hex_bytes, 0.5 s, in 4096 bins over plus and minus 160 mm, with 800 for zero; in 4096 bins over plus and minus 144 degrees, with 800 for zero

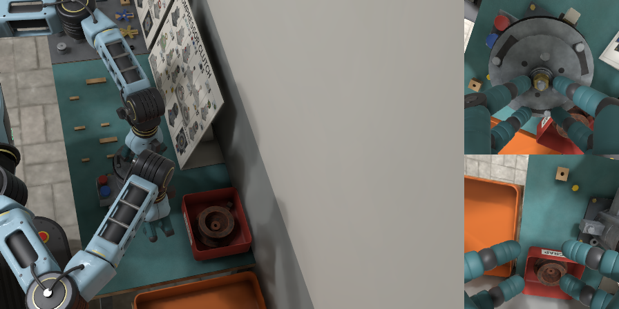R -10 1317 685, 0 100 0, -43 0 90, 32, tips 19 -24 109, 19 24 109, -19 24 110, -19 -24 109. L -38 1354 874, 0 100 0, 71 0 71, 21, tips 19 19 131, 19 -18 131, -19 -18 131, -19 18 131. Base. Camera 1553, 11 82 55, 99 -13 0

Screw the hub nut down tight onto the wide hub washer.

800800800800800800B568008008008008008008008008008008008008478AD8028057FD58DCFB800800800800800800800800800800800800800800800
